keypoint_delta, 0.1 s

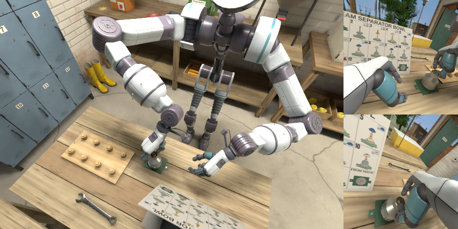R -74 785 350, -1 100 1, -84 0 -54, 14, tips 24 34 133, 26 83 135, 8 54 91. L 126 804 309, -64 71 29, 41 0 91, 19, tips 21 -30 153, 22 -85 155, 9 -54 93. Base. Camera 899, 2 79 61, 100 -2 0

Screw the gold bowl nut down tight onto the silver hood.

R496500501492500510516501487t500500500i500500500m500500501 L499501501501501500501501500t500500500i500500500m500500500 B500500500
